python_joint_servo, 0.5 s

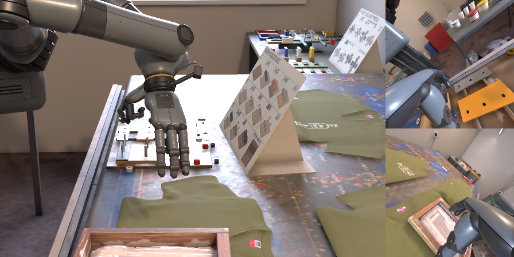R joints 60 129 -72 129 -104 88 -60, 320 -478 192, 0 1 -100, -17 -99 -1, 96, tips 17 -13 122, 29 106 123, 6 107 125, -18 107 121. L joints 91 48 -111 86 -53 86 30, 429 127 72, 0 -3 -100, 98 -19 1, 33, tips 17 -12 111, 27 -80 112, 6 -43 74, -13 -40 66. Torso joints 692. Base. Camera -84 -1615 657, 35 88 -32, 93 -37 0
right.servo_j([1.051, 2.245, -1.261, 2.255, -1.816, 1.531, -1.047])
right.gripper.move(0.096)
right.move_thumb(0.017, -0.013, 0.122)
right.move_index(0.029, 0.106, 0.123)
right.move_middle(0.006, 0.107, 0.125)
right.move_ring(-0.018, 0.107, 0.121)
left.servo_j([1.581, 0.839, -1.942, 1.500, -0.930, 1.496, 0.519])
left.gripper.move(0.033)
left.move_thumb(0.017, -0.012, 0.111)
left.move_index(0.027, -0.080, 0.112)
left.move_middle(0.006, -0.043, 0.074)
left.move_ring(-0.013, -0.040, 0.066)
torso.move(0.692)
base.move(0.000, 0.000, 0.000)

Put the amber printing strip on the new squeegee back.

right.servo_j([1.048, 2.242, -1.264, 2.255, -1.820, 1.528, -1.042])
left.servo_j([1.556, 0.813, -1.991, 1.360, -0.944, 1.534, 0.393])
left.gripper.move(0.034)
left.move_ring(-0.013, -0.041, 0.066)
torso.move(0.694)
